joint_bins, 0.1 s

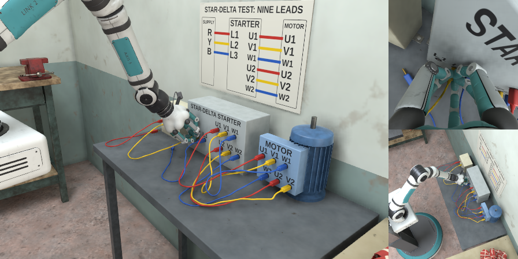R joints -11 49 103 59 -21 71, 733 54 69, 66 -19 -73, -48 -86 -21, 5, tips 0 -10 139, 8 -3 138, 5 7 138, -4 12 141, -12 -9 141. Torso joints 718. Base. Camera -56 -674 493, 69 63 -35, 68 -74 0

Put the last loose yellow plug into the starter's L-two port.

127 126 131 125 127 132 0 128 128 128 128 128 128 128 128 128 128 128 128 128 128 128 128 128 128 128
